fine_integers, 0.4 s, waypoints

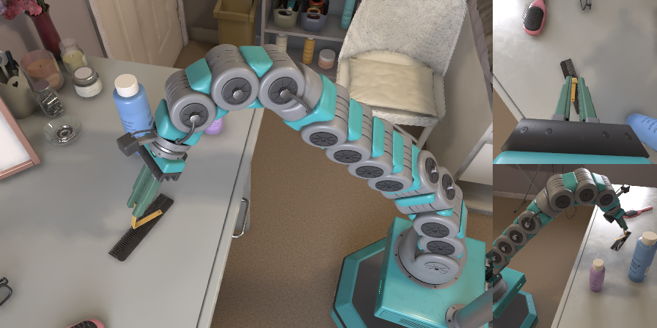R 680 310 880, 34 46 -82, 81 -59 1, 11. Camera 368 605 1529, 19 -56 -81, -94 -33 0
68022,31004,87989,-24597,-12595,-7803,1141

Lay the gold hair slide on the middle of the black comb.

68862,31845,87397,-24074,-13191,-7702,967
